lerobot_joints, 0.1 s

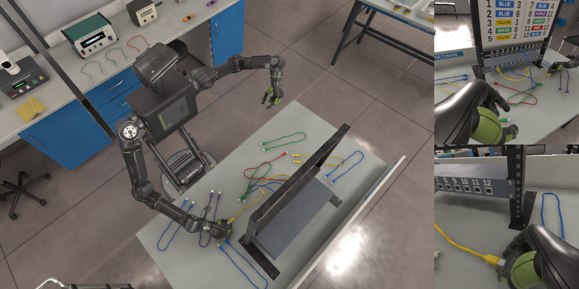R joints 34 24 -33 69 65 -44 16, 597 -118 14, -4 64 -77, 100 5 -1, 9, tips 16 29 124, 16 64 126, 6 43 75, -10 41 66, -21 39 59. L joints -25 64 54 103 113 -87 5, 331 421 286, -12 -63 -77, -99 17 1, 14, tips 15 -27 124, 15 -67 126, 7 -43 75, -10 -41 66, -22 -39 60. Torso joints 451. Base. Camera 809 -284 1322, -40 29 -87, 67 74 -6
{"right_j1.pos": 33.9, "right_j2.pos": 24.3, "right_j3.pos": -32.8, "right_j4.pos": 68.6, "right_j5.pos": 65.0, "right_j6.pos": -44.1, "right_j7.pos": 16.4, "right_grip.pos": 10, "right_thumb_x.pos": 15.6, "right_thumb_y.pos": 29.4, "right_thumb_z.pos": 124.3, "right_index_x.pos": 15.5, "right_index_y.pos": 63.9, "right_index_z.pos": 125.5, "right_middle_x.pos": 6.3, "right_middle_y.pos": 43.3, "right_middle_z.pos": 74.6, "right_ring_x.pos": -9.8, "right_ring_y.pos": 40.5, "right_ring_z.pos": 65.7, "right_little_x.pos": -20.8, "right_little_y.pos": 38.7, "right_little_z.pos": 59.5, "left_j1.pos": -24.9, "left_j2.pos": 64.1, "left_j3.pos": 53.6, "left_j4.pos": 103.1, "left_j5.pos": 112.9, "left_j6.pos": -87.3, "left_j7.pos": 5.5, "left_grip.pos": 14, "left_thumb_x.pos": 15.0, "left_thumb_y.pos": -26.6, "left_thumb_z.pos": 124.4, "left_index_x.pos": 14.8, "left_index_y.pos": -66.9, "left_index_z.pos": 125.6, "left_middle_x.pos": 6.7, "left_middle_y.pos": -43.4, "left_middle_z.pos": 74.7, "left_ring_x.pos": -9.6, "left_ring_y.pos": -40.6, "left_ring_z.pos": 66.3, "left_little_x.pos": -21.6, "left_little_y.pos": -39.4, "left_little_z.pos": 59.6, "t1.pos": 451.4, "forward.pos": 0.0, "left.pos": 0.0, "turn_left.pos": 0.0}

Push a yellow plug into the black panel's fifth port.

{"right_j1.pos": 33.8, "right_j2.pos": 24.2, "right_j3.pos": -32.9, "right_j4.pos": 68.4, "right_j5.pos": 64.9, "right_j6.pos": -44.2, "right_j7.pos": 16.4, "right_grip.pos": 10, "right_thumb_x.pos": 15.2, "right_thumb_y.pos": 29.5, "right_thumb_z.pos": 124.3, "right_index_x.pos": 14.5, "right_index_y.pos": 64.8, "right_index_z.pos": 125.5, "right_middle_x.pos": 5.4, "right_middle_y.pos": 43.4, "right_middle_z.pos": 74.3, "right_ring_x.pos": -9.8, "right_ring_y.pos": 40.6, "right_ring_z.pos": 65.9, "right_little_x.pos": -20.5, "right_little_y.pos": 38.8, "right_little_z.pos": 59.7, "left_j1.pos": -24.9, "left_j2.pos": 64.3, "left_j3.pos": 53.5, "left_j4.pos": 103.0, "left_j5.pos": 113.0, "left_j6.pos": -87.3, "left_j7.pos": 5.5, "left_grip.pos": 14, "left_thumb_x.pos": 15.0, "left_thumb_y.pos": -26.6, "left_thumb_z.pos": 124.4, "left_index_x.pos": 14.6, "left_index_y.pos": -67.2, "left_index_z.pos": 125.6, "left_middle_x.pos": 6.6, "left_middle_y.pos": -43.3, "left_middle_z.pos": 74.7, "left_ring_x.pos": -9.6, "left_ring_y.pos": -40.7, "left_ring_z.pos": 66.5, "left_little_x.pos": -21.3, "left_little_y.pos": -39.5, "left_little_z.pos": 59.4, "t1.pos": 451.3, "forward.pos": 0.0, "left.pos": 0.1, "turn_left.pos": 0.0}
